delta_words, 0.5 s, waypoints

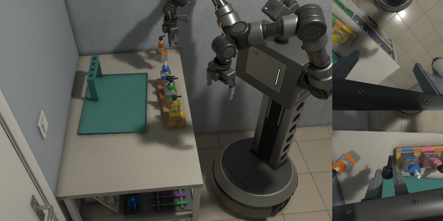R -10 1054 1569, -1 100 0, 33 1 -94, 20. L 187 956 1069, 0 100 0, 62 0 -79, 110. Base. Camera 1289, -3 71 71, 100 4 0

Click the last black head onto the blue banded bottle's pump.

R left 29 down 19 near 81 ccw 12 close 20 L left 1 down 1 near 2 tipaway 0 B500500500
